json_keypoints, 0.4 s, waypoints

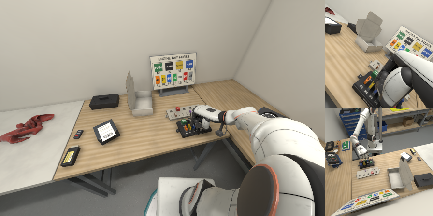R 445 -16 97, 15 24 -96, 79 56 26, 0, tips 30 63 114, 24 68 177, 9 62 106, -15 57 94, -31 55 85. Base. Camera 22 159 641, 72 2 -69, 3 -100 0
{"arm": {"points": [427.6, -44.7, 212.6, 437.5, -22.0, 94.8, 453.2, -10.7, 100.0], "thumb": [30.0, 62.6, 113.9], "index": [24.4, 67.9, 176.8], "middle": [8.7, 61.8, 105.9], "ring": [-14.5, 56.8, 93.7], "little": [-31.4, 55.2, 84.7]}, "base": [0.0, 0.0, 0.000]}

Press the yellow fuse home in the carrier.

{"arm": {"points": [427.3, -43.8, 195.9, 437.1, -21.1, 78.0, 452.8, -9.9, 83.2], "thumb": [30.1, 62.7, 113.5], "index": [24.3, 67.7, 176.9], "middle": [8.7, 61.8, 106.0], "ring": [-14.5, 56.8, 93.6], "little": [-31.3, 55.6, 85.0]}}
